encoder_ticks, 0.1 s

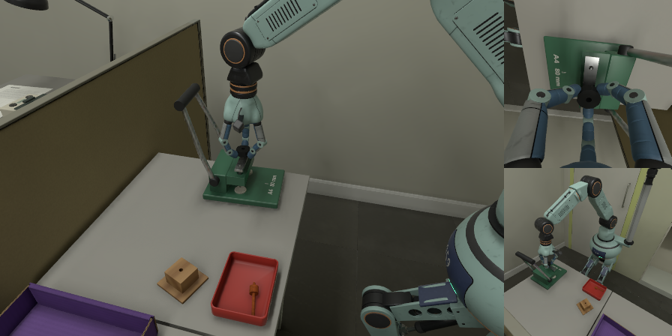R joints 12 31 86 3 52 7, 527 -117 114, 1 0 -100, 93 -35 1, 27, tips 0 -20 145, 19 11 145, -19 12 145. Torso joints 162. Base. Camera 325 568 557, 21 -79 -57, -97 -26 0
2187,2395,3024,2082,2643,2128,27,0,-20,145,19,11,145,-19,12,145,162,0,0,2048

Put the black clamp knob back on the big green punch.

2186,2396,3024,2078,2643,2472,13,0,10,127,-21,-9,113,20,-10,112,162,0,0,2048
